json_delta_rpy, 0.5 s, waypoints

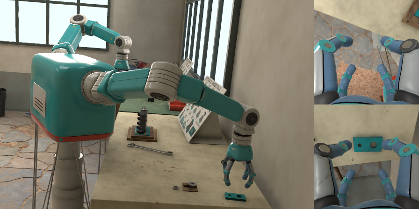R 338 -655 68, 1 -1 -100, 12 -99 1, 68, tips 0 -40 123, 41 0 123, 0 41 123, -40 0 123. L 353 244 211, -1 0 -100, 58 -81 -1, 64, tips 0 39 123, 38 0 123, 0 -39 123, -39 0 123. Base. Camera -467 -1390 549, 53 82 -23, 85 -53 8

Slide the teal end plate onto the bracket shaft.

{"right": {"position": {"x": 6.1, "y": 0.4, "z": -55.4}, "rotation": {"roll": 0.3, "pitch": -0.1, "yaw": 0.8}, "grip": 0.53, "thumb": {"thumb_x": 0.0, "thumb_y": -0.8, "thumb_z": -0.2}, "index": {"index_x": -0.3, "index_y": 0.0, "index_z": 0.0}, "middle": {"middle_x": 0.0, "middle_y": 0.4, "middle_z": 0.0}, "ring": {"ring_x": 0.1, "ring_y": 0.0, "ring_z": 0.1}}, "left": {"position": {"x": 0.2, "y": 0.6, "z": -0.1}, "thumb": {"thumb_x": 0.0, "thumb_y": -0.2, "thumb_z": 0.0}, "index": {"index_x": 0.2, "index_y": 0.0, "index_z": 0.1}, "middle": {"middle_x": 0.0, "middle_y": -0.1, "middle_z": -0.1}, "ring": {"ring_x": 0.2, "ring_y": 0.0, "ring_z": 0.0}}, "base": {"forward": -0.1, "left": 0.0, "turn_left": 0.0}}
